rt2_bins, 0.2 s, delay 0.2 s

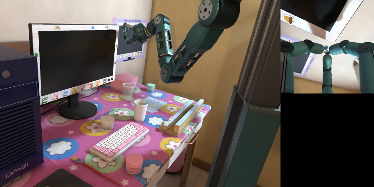R 498 -396 437, 89 -45 1, -4 -6 100, 13, tips 0 -16 137, 11 7 137, -13 8 137. Base. Camera 188 798 548, 14 -92 -36, -98 -19 11

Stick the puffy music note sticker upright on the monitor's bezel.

0 135 126 129 124 131 133 255 128 128 128 128 128 128 128 128 128 128 128 128
